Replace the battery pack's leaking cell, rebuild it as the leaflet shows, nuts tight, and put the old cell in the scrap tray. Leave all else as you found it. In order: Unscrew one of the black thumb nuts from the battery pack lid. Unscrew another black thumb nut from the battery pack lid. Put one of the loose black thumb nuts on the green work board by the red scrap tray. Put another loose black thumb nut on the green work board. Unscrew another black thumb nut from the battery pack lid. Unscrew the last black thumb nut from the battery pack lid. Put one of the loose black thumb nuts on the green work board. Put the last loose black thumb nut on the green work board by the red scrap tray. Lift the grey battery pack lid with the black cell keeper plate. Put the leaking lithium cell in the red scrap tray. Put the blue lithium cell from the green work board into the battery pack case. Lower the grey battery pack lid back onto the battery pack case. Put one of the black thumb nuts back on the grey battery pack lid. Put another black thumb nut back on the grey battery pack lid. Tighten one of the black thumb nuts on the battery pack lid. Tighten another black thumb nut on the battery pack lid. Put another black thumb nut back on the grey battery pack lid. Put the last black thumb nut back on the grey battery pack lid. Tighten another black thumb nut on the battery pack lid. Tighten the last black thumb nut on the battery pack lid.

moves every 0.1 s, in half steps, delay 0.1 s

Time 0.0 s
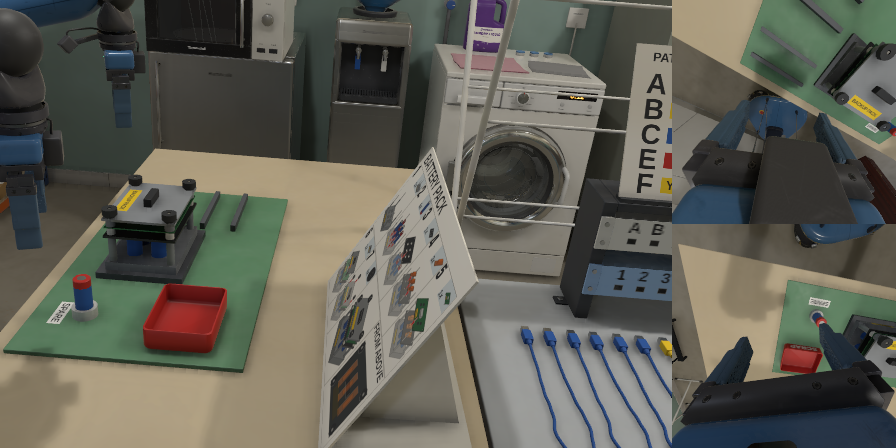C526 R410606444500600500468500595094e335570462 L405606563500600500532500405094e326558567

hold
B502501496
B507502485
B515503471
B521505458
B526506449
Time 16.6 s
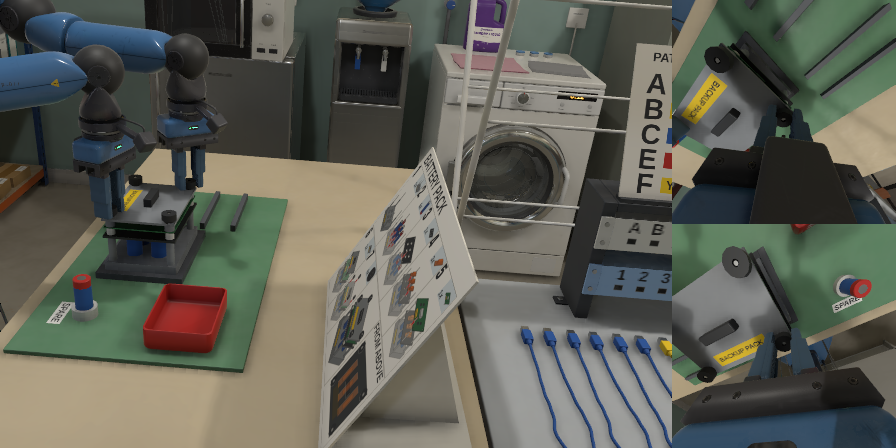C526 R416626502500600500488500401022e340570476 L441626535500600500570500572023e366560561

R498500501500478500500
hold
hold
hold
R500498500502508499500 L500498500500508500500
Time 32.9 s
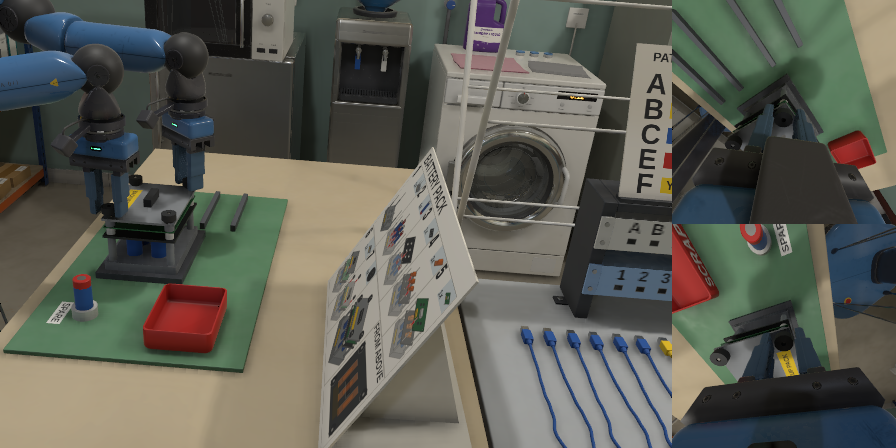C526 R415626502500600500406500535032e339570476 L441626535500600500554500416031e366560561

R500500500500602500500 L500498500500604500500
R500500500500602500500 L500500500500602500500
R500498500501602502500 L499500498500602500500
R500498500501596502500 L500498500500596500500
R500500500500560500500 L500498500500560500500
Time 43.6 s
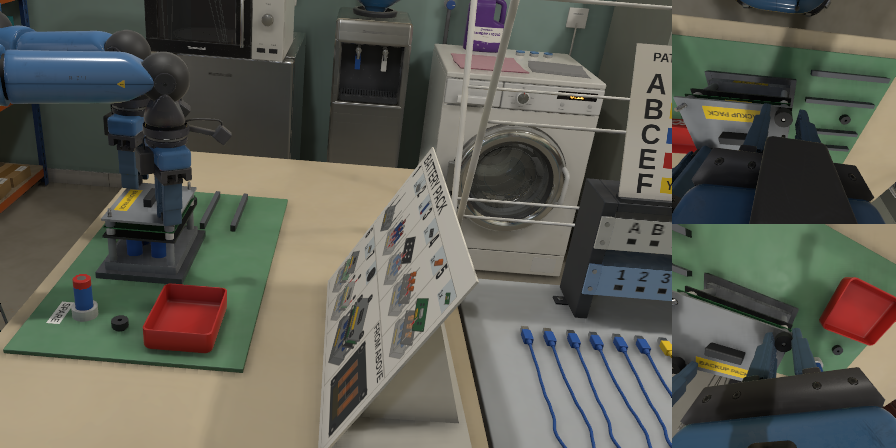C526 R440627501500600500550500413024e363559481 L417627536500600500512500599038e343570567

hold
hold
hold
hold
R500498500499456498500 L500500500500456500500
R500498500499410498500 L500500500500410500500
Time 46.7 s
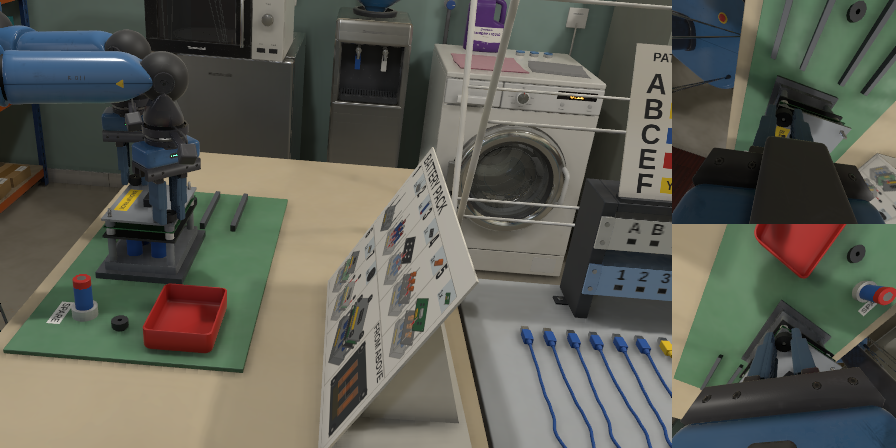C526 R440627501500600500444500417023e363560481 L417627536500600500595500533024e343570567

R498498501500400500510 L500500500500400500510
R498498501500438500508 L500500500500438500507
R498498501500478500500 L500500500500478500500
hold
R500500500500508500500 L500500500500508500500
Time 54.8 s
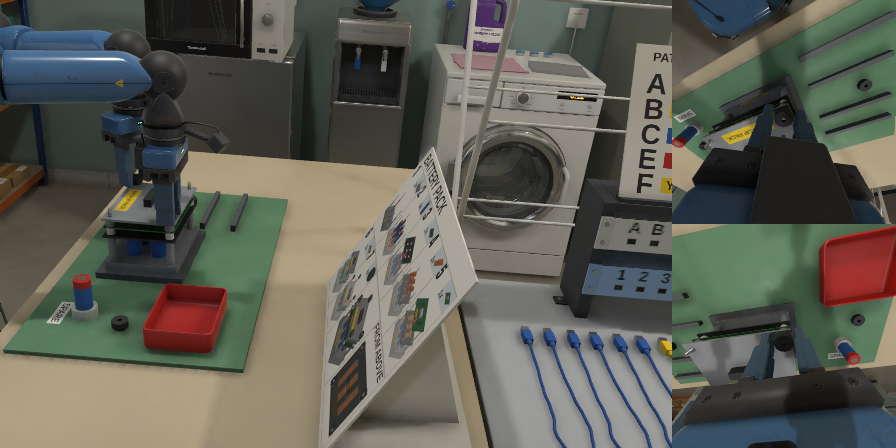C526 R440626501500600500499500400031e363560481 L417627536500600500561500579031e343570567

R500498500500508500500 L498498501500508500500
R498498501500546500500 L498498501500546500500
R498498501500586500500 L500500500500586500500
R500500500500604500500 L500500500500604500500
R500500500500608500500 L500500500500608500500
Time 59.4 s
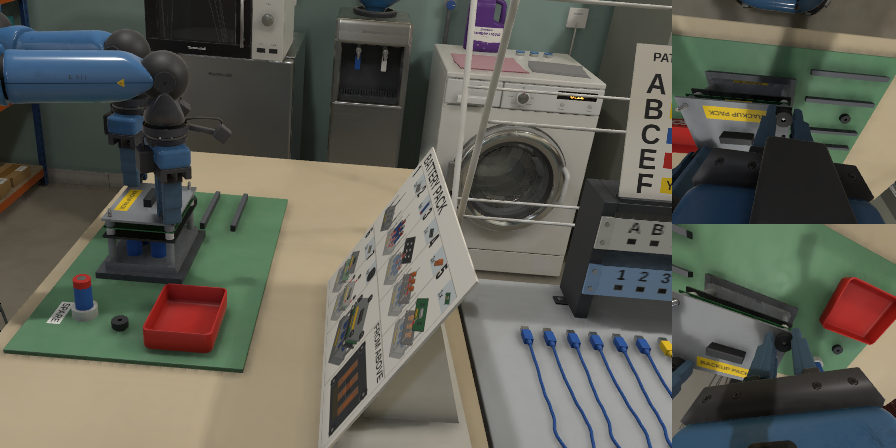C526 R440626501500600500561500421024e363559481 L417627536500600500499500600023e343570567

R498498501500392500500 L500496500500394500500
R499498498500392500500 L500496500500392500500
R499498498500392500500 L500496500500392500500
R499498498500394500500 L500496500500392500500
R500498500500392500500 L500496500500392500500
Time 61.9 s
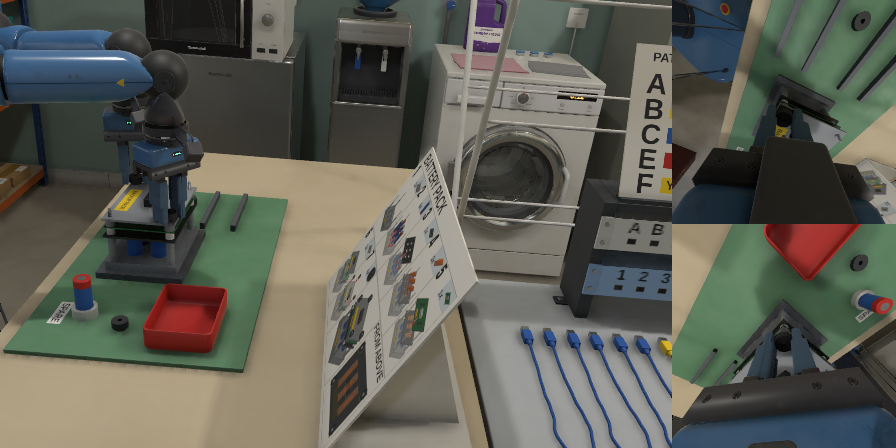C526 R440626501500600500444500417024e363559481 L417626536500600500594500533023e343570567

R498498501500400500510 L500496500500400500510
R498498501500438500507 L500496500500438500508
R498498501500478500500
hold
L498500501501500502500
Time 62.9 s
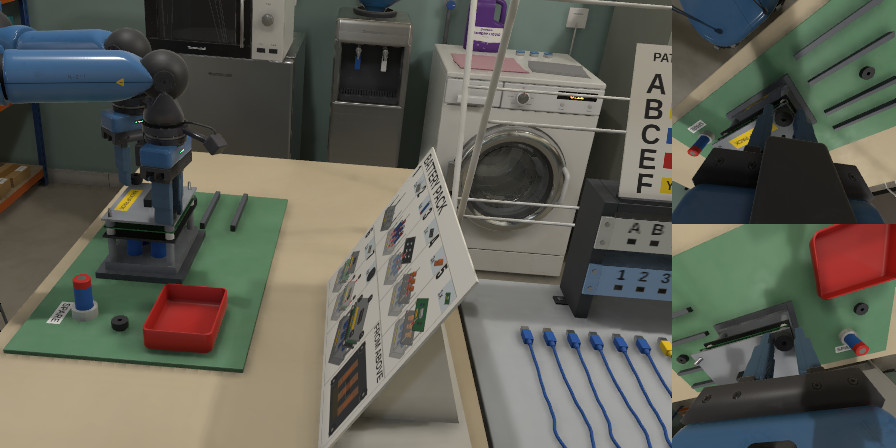C526 R440626501500600500466500406031e363559481 L417626536500600500584500555031e343570567

R500498500500608500500 L500498500500608500500
R500498500500608500500 L498498501500608500500
R499500498500608500500 L500498500500608500500
R499500498500608500500 L500500500500608500500
R500500500500608500500 L500500500500608500500
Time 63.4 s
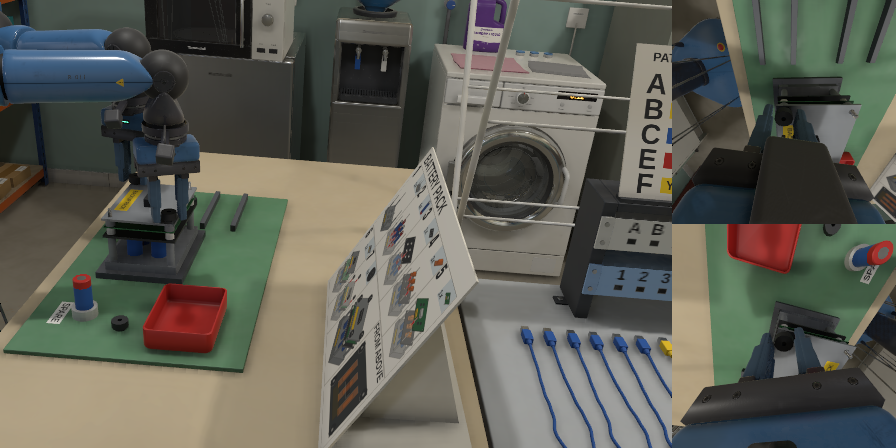C526 R440626501500600500402500480031e363559481 L417626536500600500590500457031e343570567

R500498500500608500500 L498500501500608500500
R498498501500608500500 L500500500500608500500
R498500501500608500500 L500500500500608500500
R500500500500608500500 L500498500500608500500
R500498500500608500500 L500498500500608500500
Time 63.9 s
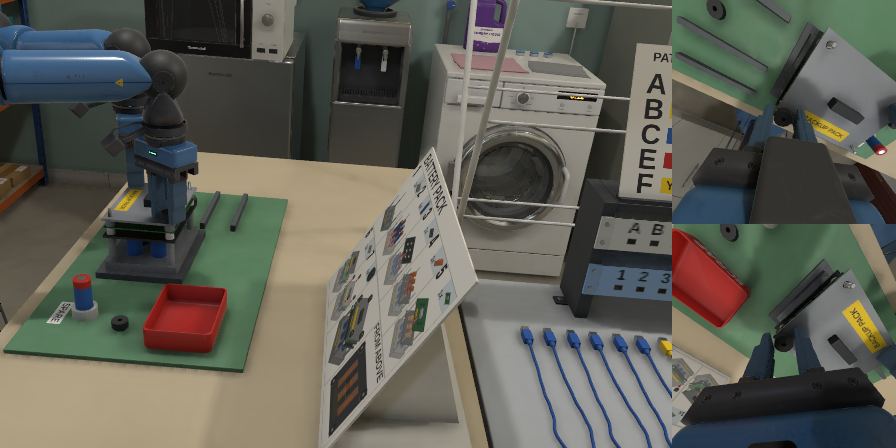C526 R440626501500600500425500567031e363560481 L417626536500600500519500402031e343570567

R500498500500608500500 L500500500500608500500
R500500500500608500500 L500500500500608500500
R500500500500608500500 L498500501500608500500
R500500500500608500500 L498500501500606500500
R498500501500608500500 L500500500500608500500
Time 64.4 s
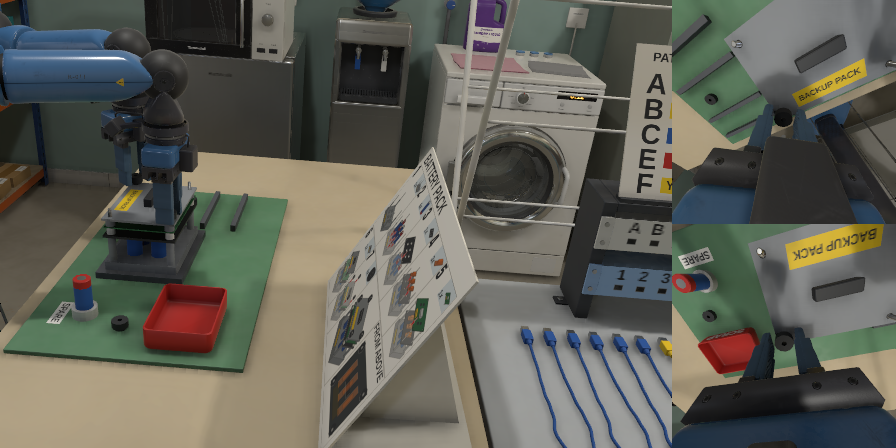C526 R440626501500600500529500596031e363559481 L417626536500600500420500440031e343570567

R498498501502608499500 L500498500500608500500
R500498500502608499500 L500498500500608500500
R500500500500608500500 L500500500500608500500
R500500500500608500500 L500500500500608500500
R500500500500606500500 L500498500500608500500
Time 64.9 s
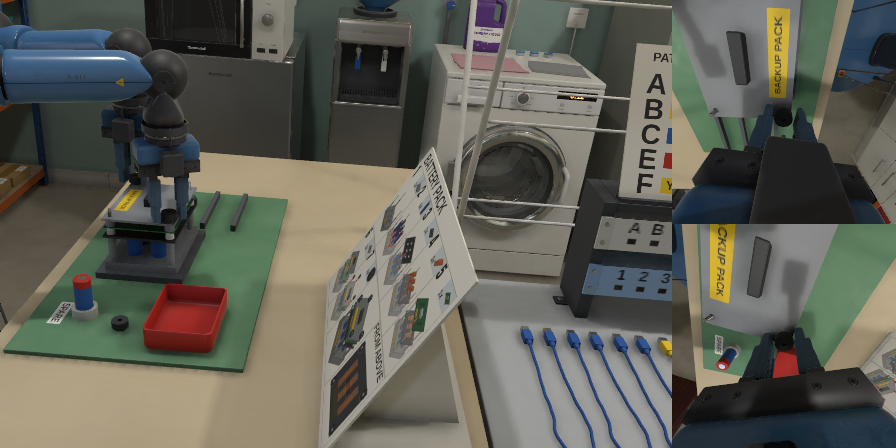C526 R440626501500600500594500535031e363559481 L417626536500600500404500529031e343570567

R500500500500608500500 L500498500499608498500
R500498500500608500500 L500500500499608498500
R498498501500608500500 L498500501500608500500
R500498500500608500500 L498500501500608500500
R500500500500600500500 L499500498500600500500
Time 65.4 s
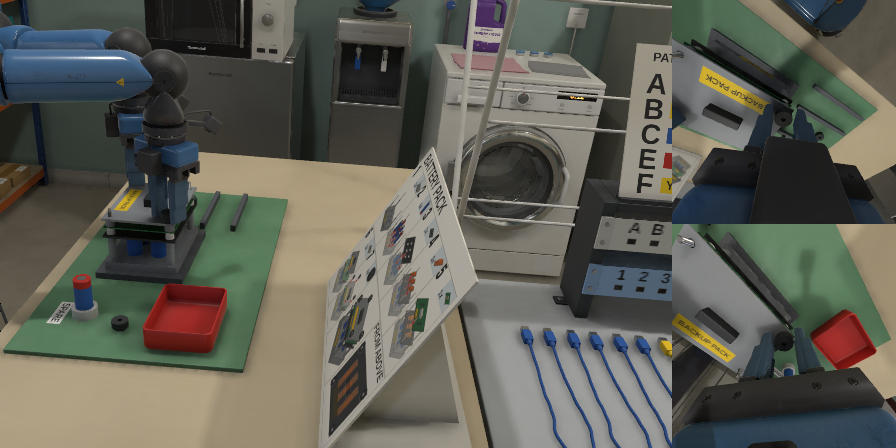C526 R440626501500600500578500438031e363559481 L417626536500600500475500597031e343570567

R500500500500562500500 L500498500500562500500
R498500501500522500500 L500498500500522500500
hold
R500500500500500500469 L500500500500500500469
hold
hold
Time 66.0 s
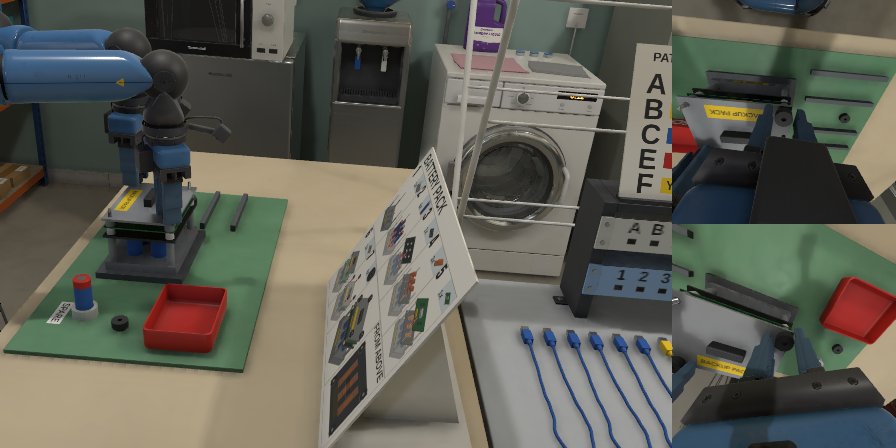C526 R440626501500600500549500413031e363559481 L417626536500600500513500599031e343570567

hold
hold
hold
R500498500500454500500 L500500500500454500500
R500498500500408500500 L500500500500408500500
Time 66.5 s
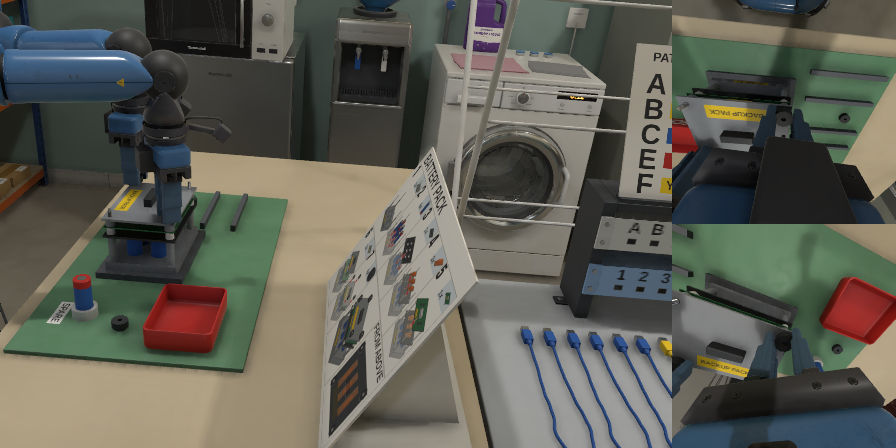C526 R440626501500600500553500415023e363559481 L417626536500600500509500600024e343570567

R500498500500392500500 L500500500500392500500
R500498500500392500500 L500500500500392500500
R500498500500392500500 L500500500502392499500
R500498500500392500500 L500500500502392499500
R500498500500392500500 L500500500500392500500
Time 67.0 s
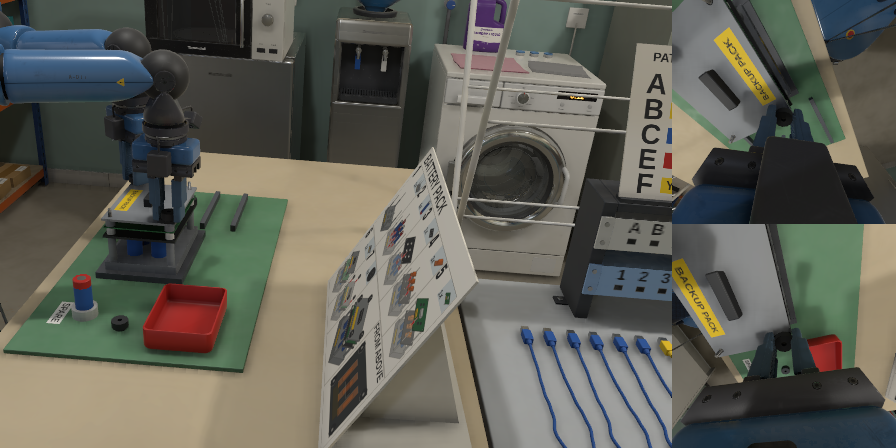C526 R440626501500600500600500500023e363559481 L417626536500600500420500560024e343570567

R500498500500392500500 L500500500500392500500
R500498500500392500500 L500500500500392500500
R500498500500392500500 L500500500500392500500
R500498500500392500500 L500500500500392500500
R500498500500392500500 L500500500500392500500
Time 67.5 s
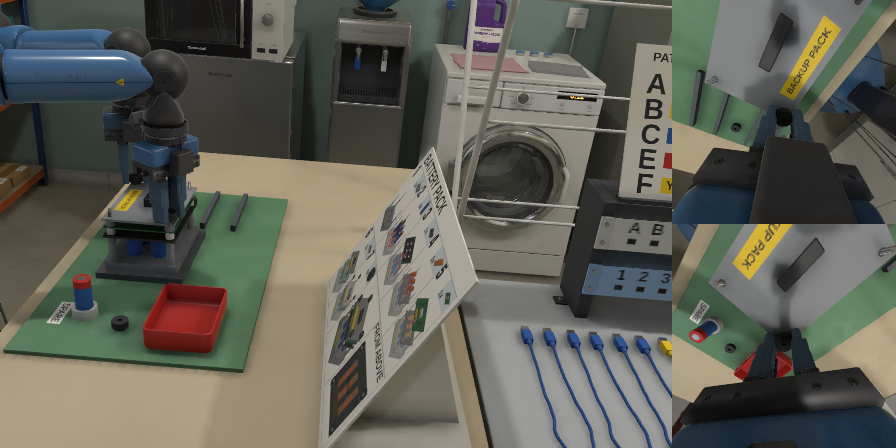C526 R440626501500600500551500586023e363559481 L417626536500600500407500462024e343570567

R500498500500392500500 L500500500500392500500
R500498500500392500500 L500500500500392500500
R500498500500392500500 L500500500500392500500
R500498500500392500500 L500500500500392500500
R500498500500392500500 L500500500500392500500
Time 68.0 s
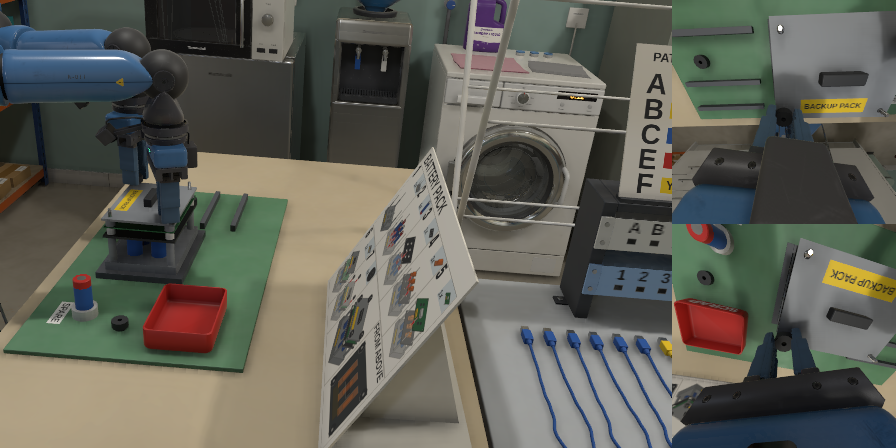C526 R440626501500600500444500583023e363559481 L417626536500600500495500400024e343570567

R500498500500392500500 L500500500500392500500
R500498500500392500500 L500500500500392500500
R500498500500392500500 L500500500500392500500
R500498500500392500500 L500500500500392500500
R500498500500392500500 L500500500500392500500
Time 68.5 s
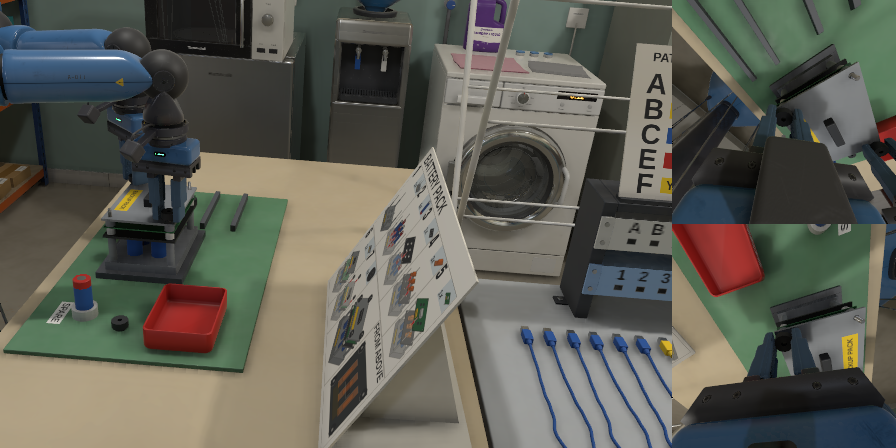C526 R440626501500600500400500505023e363559481 L417626536500600500577500436024e343570567

R500498500500392500500 L500500500500392500500
R500498500500392500500 L500500500500392500500
R500498500500392500500 L500500500500392500500
R500498500500392500500 L500500500500392500500
R500498500500392500500 L500500500500392500500
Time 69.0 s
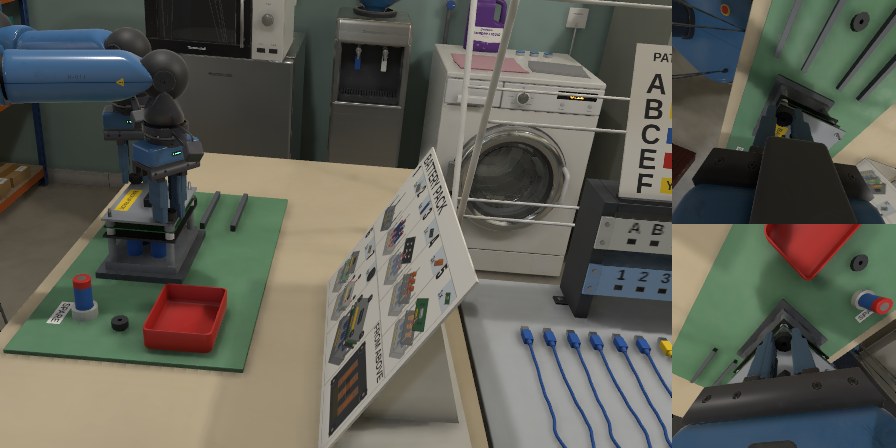C526 R440626501500600500444500417023e363559481 L417626536500600500595500533024e343570567

R500498500500400500510 L500500500500400500510
R500498500500438500508 L500500500500438500507
L500500500500478500500
hold
R498500501500500500500
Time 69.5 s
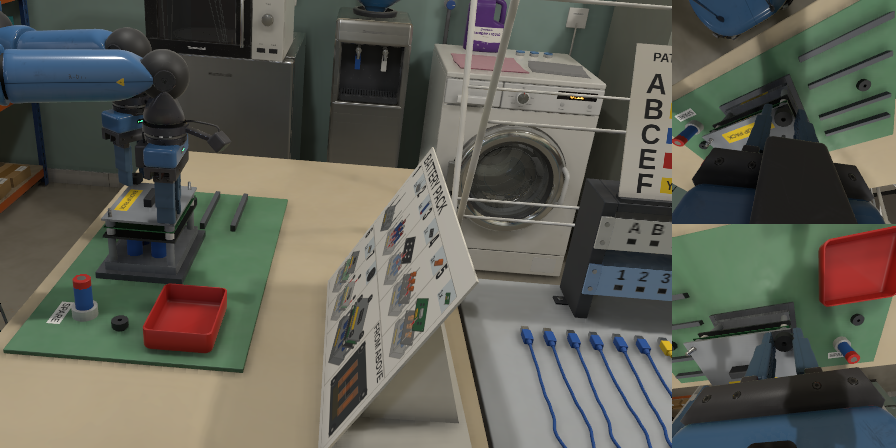C526 R440626501500600500499500400033e363559481 L417626536500600500560500580034e343570567

hold
R498500501500508500500 L498498501500508500500
R500498500500544500500 L498498501500544500500
R499500498500582500500 L500500500500582500500
R500500500500600500500 L499500498500600500500
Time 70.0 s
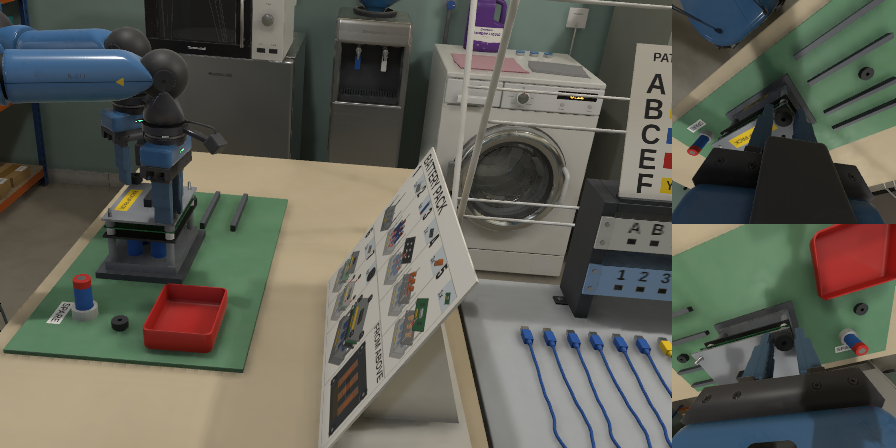C526 R440626501500600500467500405031e363559481 L417626536500600500583500556031e343570567

R500500500500602500500 L499500498500604500500
R500498500500602500500 L500500500500602500500
R498500501500604500500 L500498500500602500500
R498500501500604500500 L500498500500604500500
R500498500500602500500 L500500500500604500500
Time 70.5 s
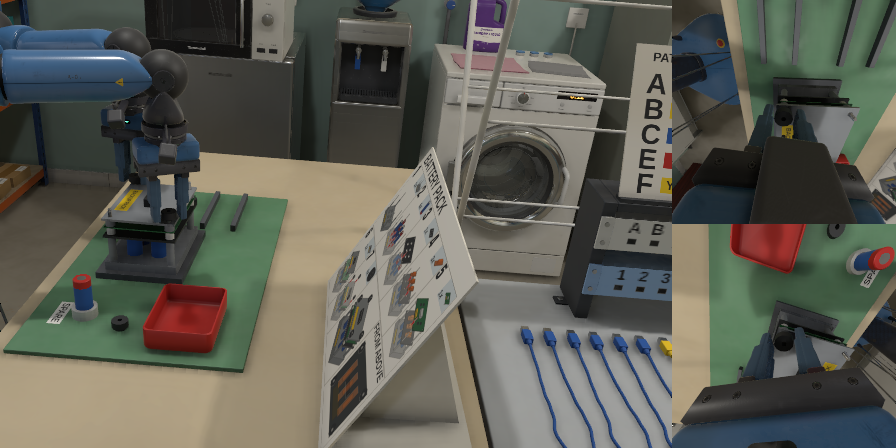C526 R440626501500600500403500475031e363560481 L417626536500600500593500462031e343570567

R500498500500602500500 L498500501500602500500
R500500500500602500500 L498500501500602500500
R500500500500604500500 L500500500500604500500
R500498500500604500500 L500500500500602500500
R500498500501602502500 L500498500500602500500
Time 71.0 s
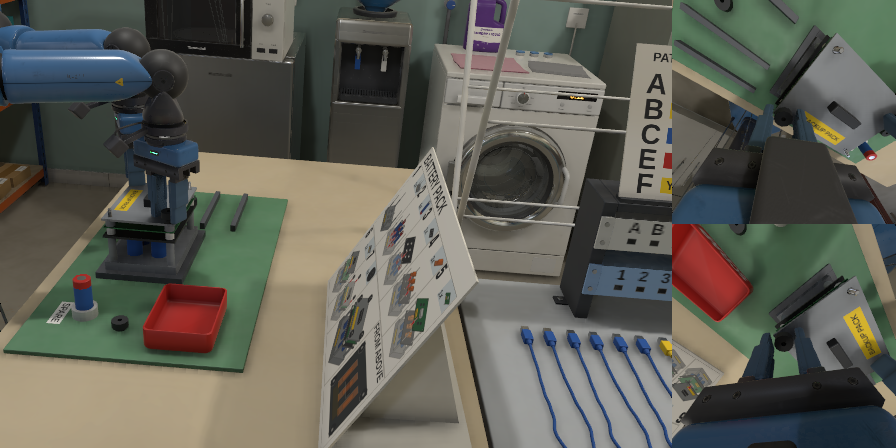C526 R440626501500600500419500559031e363560481 L417626536500600500530500404031e343570567

R500500500501602502500 L500498500500604500500
R500500500500604500500 L500500500500604500500
R498500501500596500500 L500500500500596500500
R498500501500560500500 L498500501500558500500
L498498501500520500500
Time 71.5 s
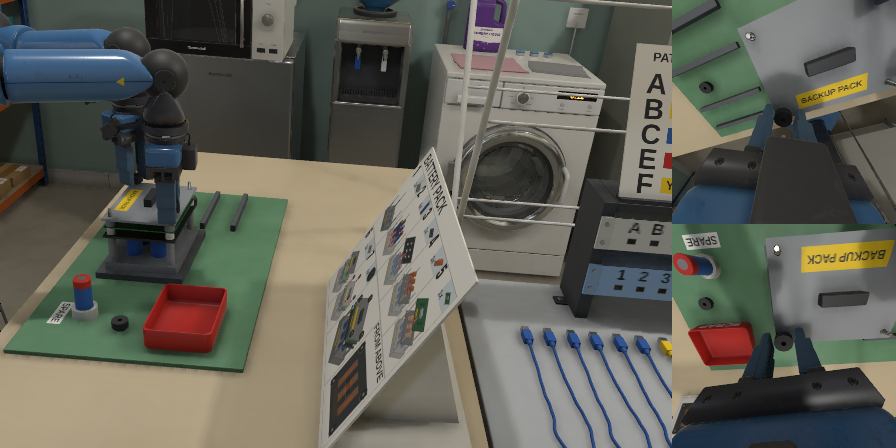C526 R440626501500600500497500600031e363559481 L417626536500600500442500418031e343570567

hold
R499500498500500500469 L500500500500500500469
hold
hold
hold
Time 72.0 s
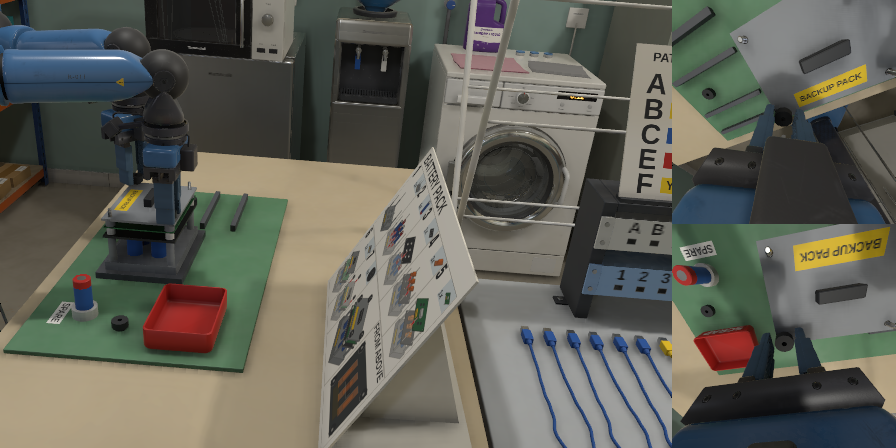C526 R440626501500600500501500600031e363559481 L417626536500600500439500421024e343570567

hold
R500498500
R500498500500492500500 L500500500500492500500
R500498500500456500500 L500498500500456500500
R500498500500418500500 L500498500500418500500
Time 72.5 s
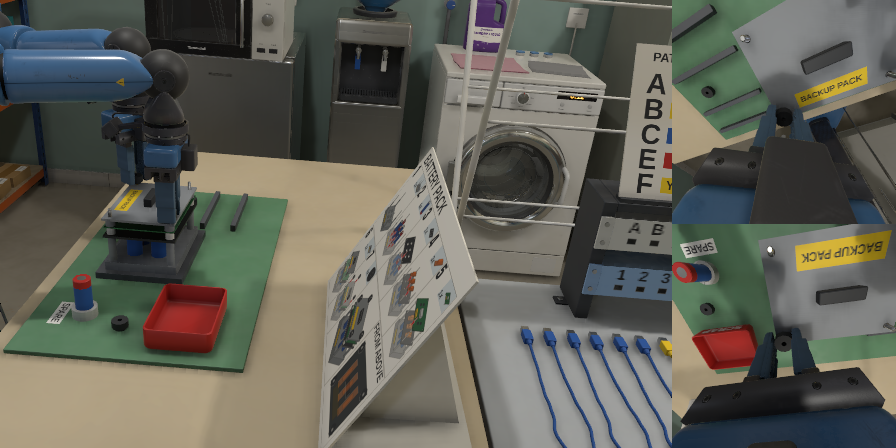C526 R440626501500600500494500600023e363559481 L417626536500600500445500417024e343570567

R500498500500400500500 L500498500500400500500
R500498500500398500500 L500498500500398500500
R500498500500398500500 L500498500500398500500
R500498500500396500500 L500498500500396500500
R500498500500396500500 L500498500500396500500
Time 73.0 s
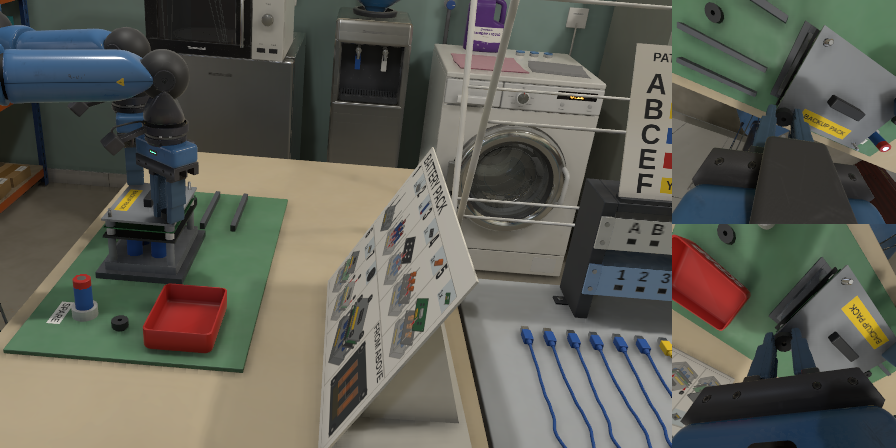C526 R440626501500600500411500545023e363559481 L417626536500600500544500410024e343570567

R500498500500396500500 L500500500500396500500
R500498500500398500500 L500500500500396500500
R500498500500398500500 L500498500500398500500
R500498500500396500500 L500498500500398500500
R500498500500396500500 L500500500500396500500
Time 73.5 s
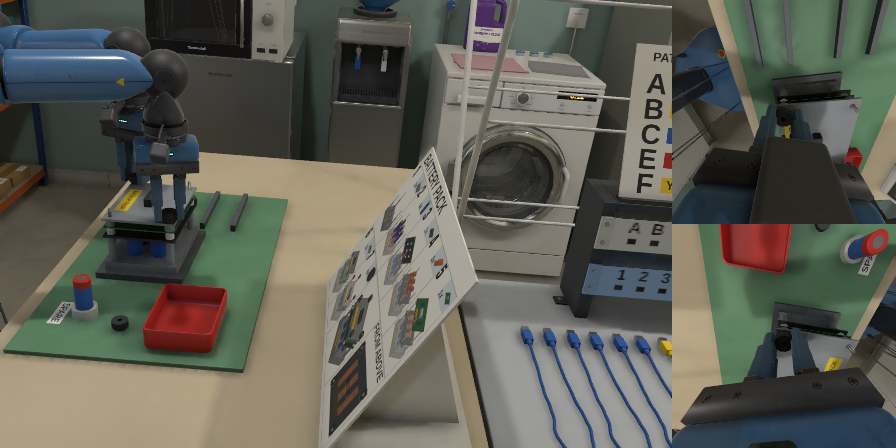C526 R440626501500600500408500460023e363559481 L417626536500600500597500477024e343570567

R500498500500398500500 L500500500500396500500
R498498501500396500500 L500500500500396500500
R498500501500396500500 L498500501500398500500
R500500500500404500500 L498498501500406500500
R500496500500442500500 L500494500500440500500
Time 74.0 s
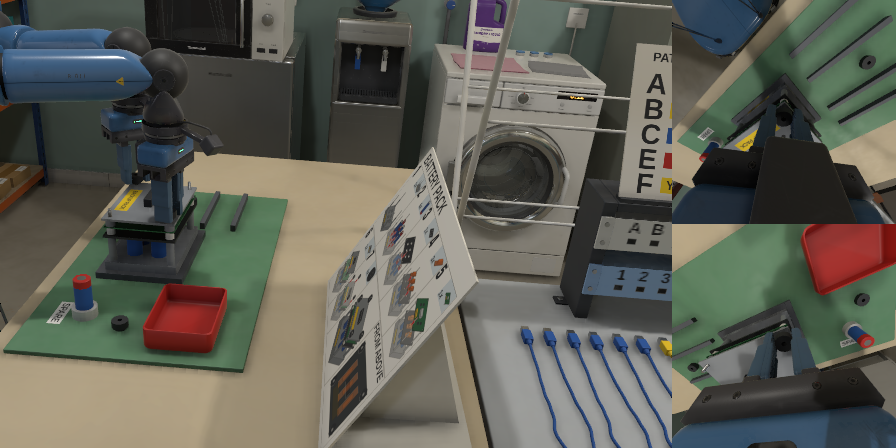C526 R440626501500600500482500402023e363559481 L417626536500600500574500568024e343570567

R500490500500480500500 L500490500
hold
L498498501500500500500
hold
hold
R497484499 L500484500
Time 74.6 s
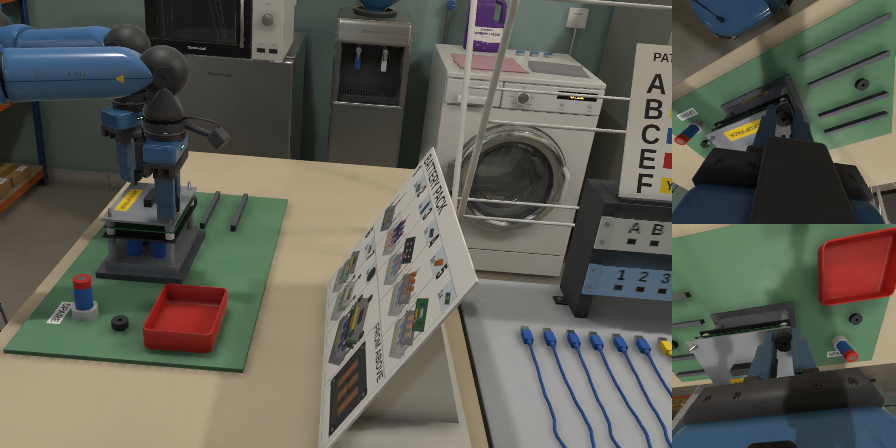C526 R440625501500600500500500400023e363559481 L417624536500600500561500580024e343570567

R496470495500504500500 L504470505500508500500
R490476476500526500500 L516474522500542500500
R481488456500548500500 L526488540500578500500
R477500442500558500500 L534500552500594500500
R475508439500560500500 L538506557500598500500
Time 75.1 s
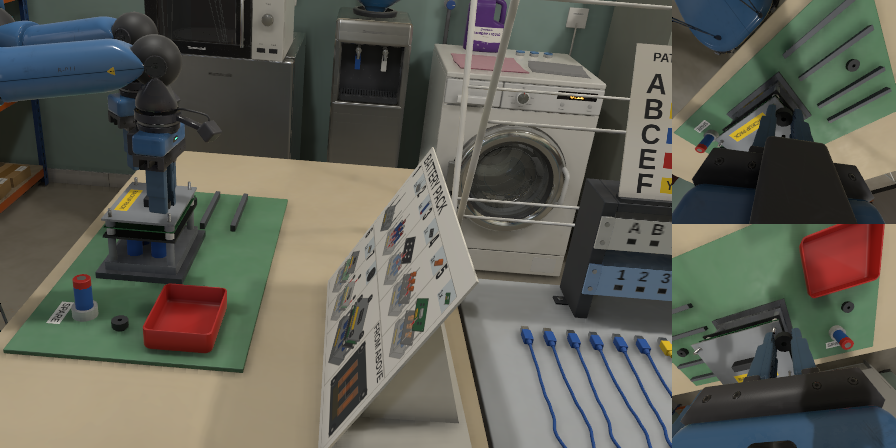C526 R438620496500600500481500402023e359562478 L420620541500600500582500557024e345570567

R475516439501560502500 L540512556500600500500
R477524442501560502500 L539518554500600500500
R480534454498560501500 L531530549499598498500
R486546465498560501500 L525542538499598498500
R491552478500560500500 L517552526502600499500
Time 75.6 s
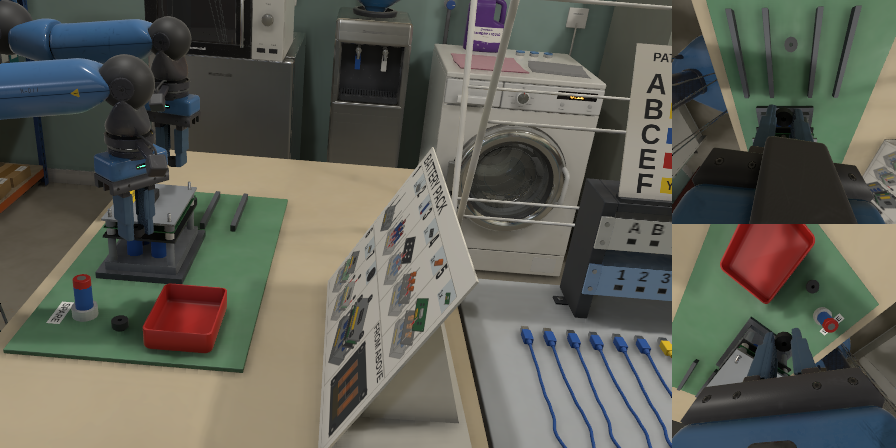C526 R432625480500600500430500428023e352566472 L430625556500600499595500468024e352568570

R494554489499558498500 L511554515502600499500
R499556496499558498500 L504556507499598498500
R500556500500560500500 L501558504499598498500
R500554500500560500500 L498556501500598500500
R498552501500556500500 L500554500500592500500
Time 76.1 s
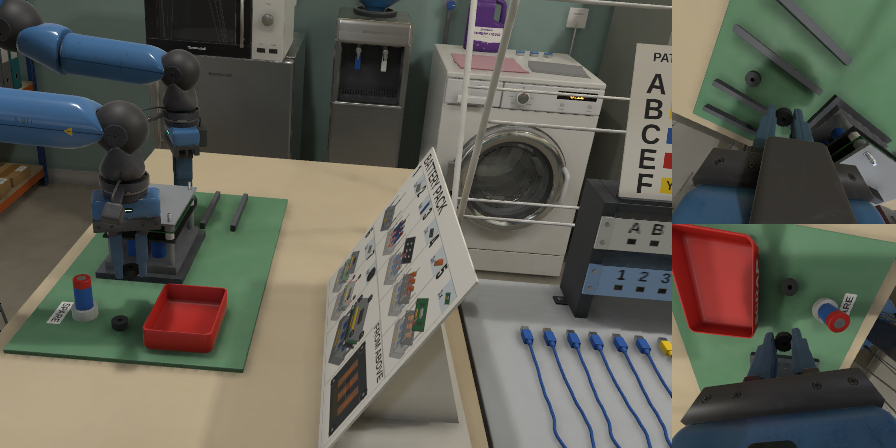C526 R430642477500600500401500484023e353566471 L433642560500600500521500402024e356566571

R500542500500534500500 L500544500500556500500
R500532500 L498536501500520500500
R498522501 L500524500
R498514501 L500514500
R500508500 L497508499
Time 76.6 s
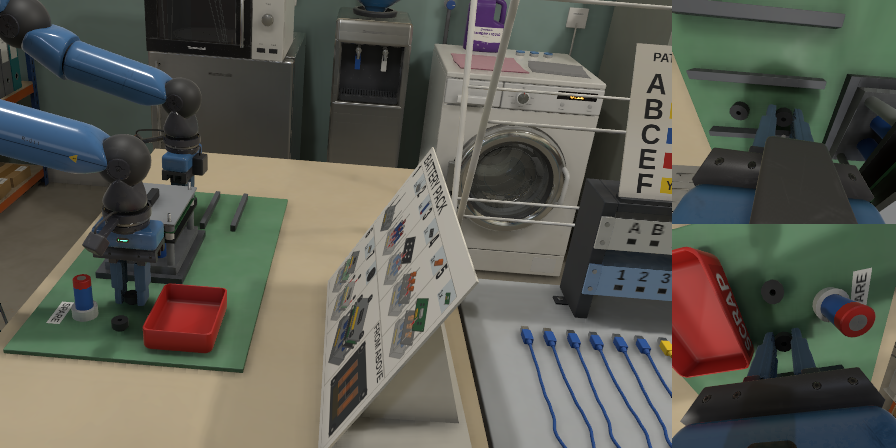C526 R430652477499600500400499504023e356564471 L433652560499600500486500401024e360565570

R500506500499500498515 L497506499499500498514
L500504500
R500500500500500500500
hold
hold
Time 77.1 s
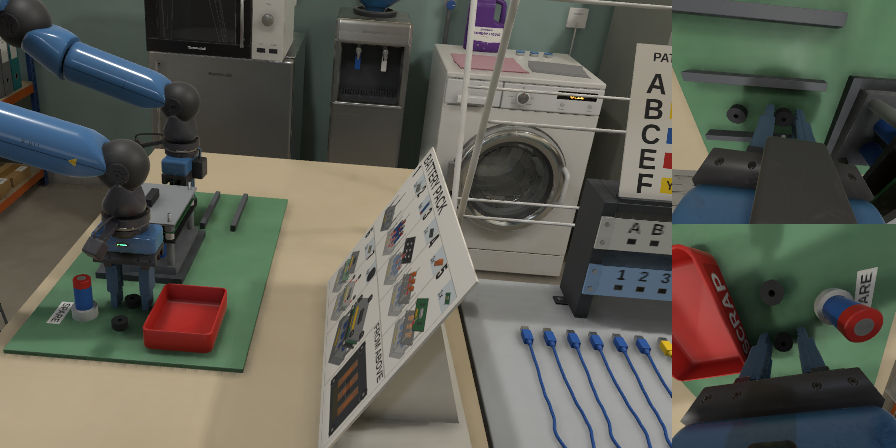C526 R430653477500600500400500504038e357564471 L433653560500600500486500401035e359565570

hold
hold
hold
R498470501 L501470504504500494500
R498438501 L503442509510500486500
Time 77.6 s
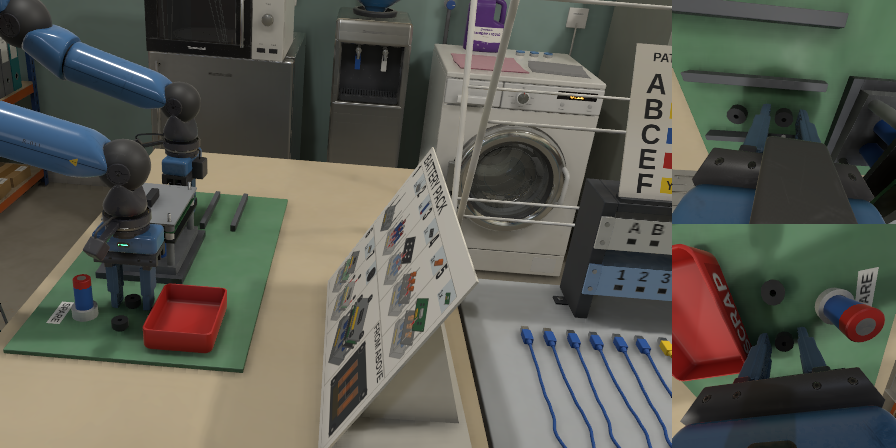C526 R430653477500600500400500504038e357564471 L433653560501600500486500401038e359565570

R498416501 L500436519522502472500
R497408499500500500495 L494440527533502460500
R497410499 L480444530541504457500
R498418501 L466450526545506458500
R500440500 L453458516546514461500
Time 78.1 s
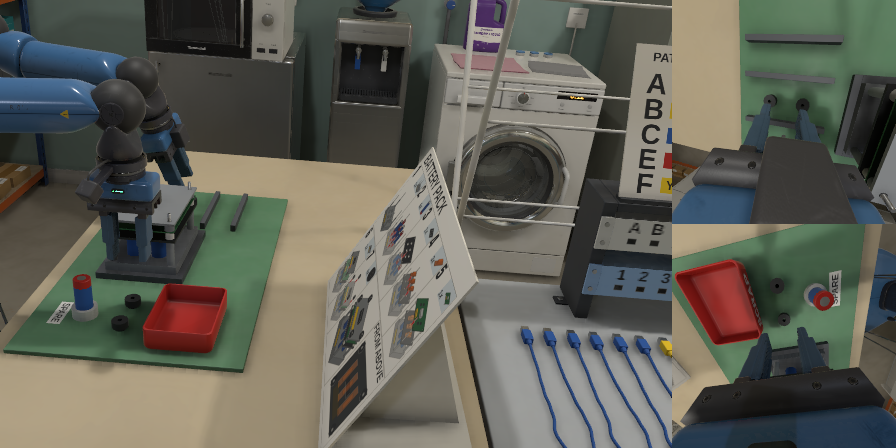C526 R430630477501600500400501504033e350567471 L431636566531591526488531406038e339572571

R500462500 L446466503546520466514
R496480501 L443478487544528468500
R494490502 L443486475541536472500
L448492463538540475500
L453496453534542476500
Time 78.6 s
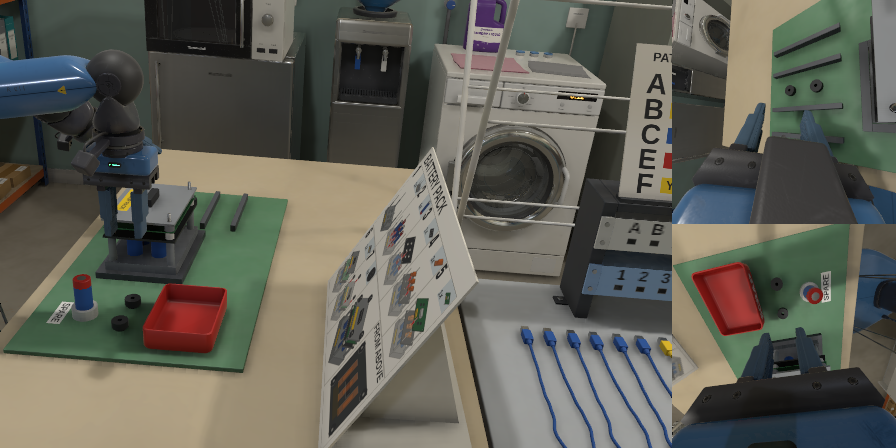C526 R429622477500600500400500504033e350567471 L416629563565562545483569430052e315574579

L458500444532546477500
L465504438530548477500
L470506430528550478500
R499500498 L473506425526550477500
L478506421523550475500
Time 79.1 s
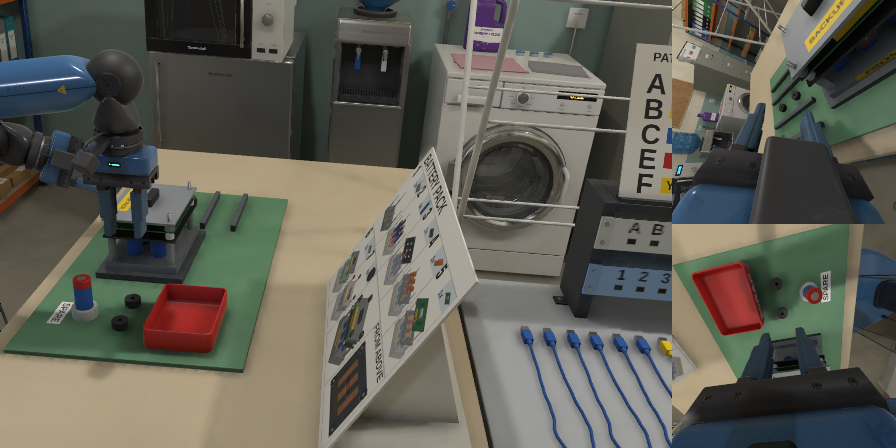C526 R429622477500600500400500504033e349567471 L405630545593531520477591466052e311572590

L486508414523550473500
L497508408522548472500
L508506409522548472500
L525504422523542473500
L540504442522532476500
